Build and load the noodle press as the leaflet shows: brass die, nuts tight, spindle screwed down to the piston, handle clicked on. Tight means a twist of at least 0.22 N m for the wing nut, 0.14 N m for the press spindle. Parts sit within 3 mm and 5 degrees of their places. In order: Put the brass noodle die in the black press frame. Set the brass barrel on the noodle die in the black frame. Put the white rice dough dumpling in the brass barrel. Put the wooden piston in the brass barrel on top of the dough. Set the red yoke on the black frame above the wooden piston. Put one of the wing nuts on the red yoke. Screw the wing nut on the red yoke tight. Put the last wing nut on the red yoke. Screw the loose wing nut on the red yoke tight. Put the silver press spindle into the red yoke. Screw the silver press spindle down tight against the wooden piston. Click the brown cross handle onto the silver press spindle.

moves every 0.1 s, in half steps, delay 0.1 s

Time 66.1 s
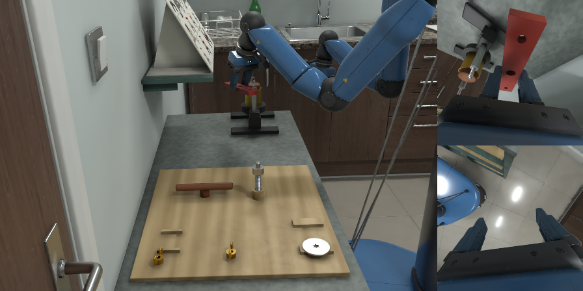C524 R597645678485599502443490581094e647615614 L516607604483592536409500458034e580598544

L528466593504536501500
L536474588506536502500
L541484577506532502500
L544494562506528502500
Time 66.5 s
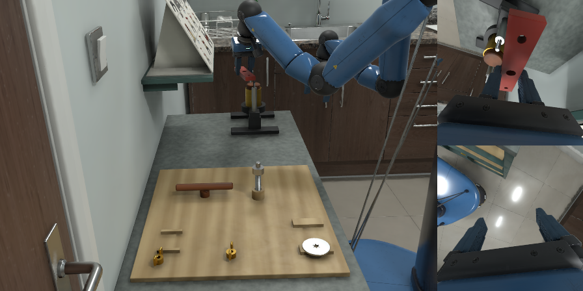C524 R597645678485599502443490581094e647615614 L522601625494591542401500485034e577590555

L536500542504520501500
L523500523504512501500
L512498508
hold
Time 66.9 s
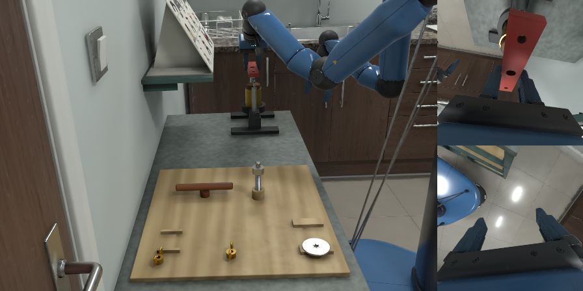C524 R597645678485599502443490581094e647615614 L530601636500589545400500501034e578588559

hold
hold
L500510500
L500524500
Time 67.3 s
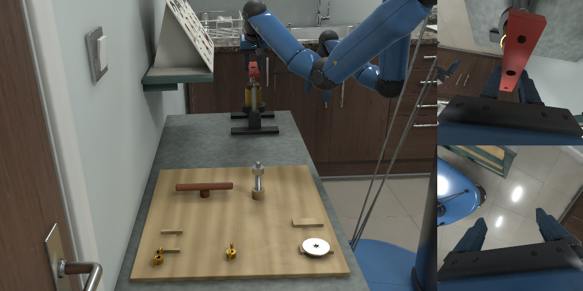C524 R597645678485599502443490581094e647615614 L530602636500589546400500501034e579589559

L500524500
L501518498
L501522498
L501518498
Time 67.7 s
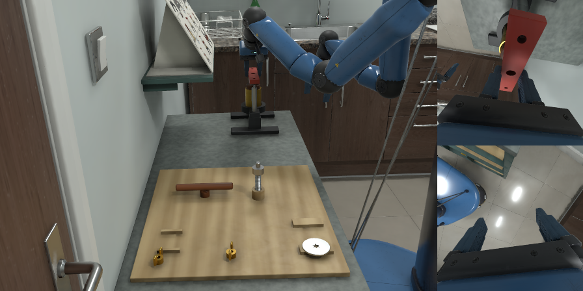C524 R597645678485599502443490581094e647615614 L530608636500589546400500501034e580590558

L501514498
L501512498
L501506498
hold
